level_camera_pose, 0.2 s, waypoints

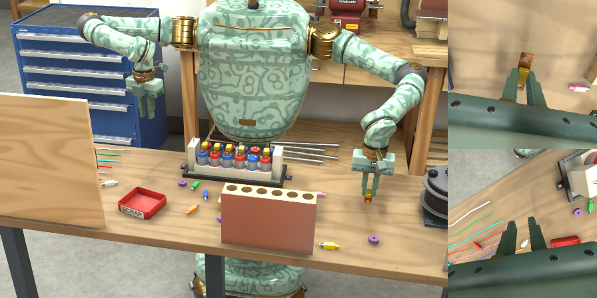R -253 741 1571, 0 100 1, 89 0 -45, 21. L 402 856 1288, 0 100 0, -96 0 27, 15. Base. Camera 917, -1 49 87, 100 1 0
R437685643500600501589500455021 L600714572500600500404500527015 B500500500

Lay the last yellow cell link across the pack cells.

L596704575500600501404500527000
